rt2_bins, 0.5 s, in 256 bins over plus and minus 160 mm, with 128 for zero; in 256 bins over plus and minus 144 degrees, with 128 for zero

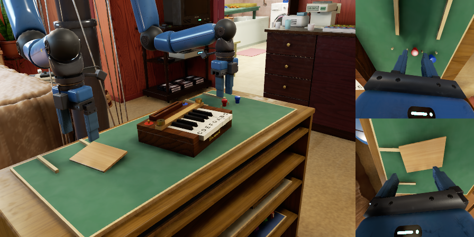R 553 -129 94, 0 1 -100, 85 53 0, 90. L 408 415 66, 0 0 -100, -26 97 0, 38. Base. Camera 1330 -205 423, -84 39 -38, 44 90 -5

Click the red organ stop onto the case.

0 128 127 127 128 128 128 11 128 128 124 128 128 128 153 128 128 128
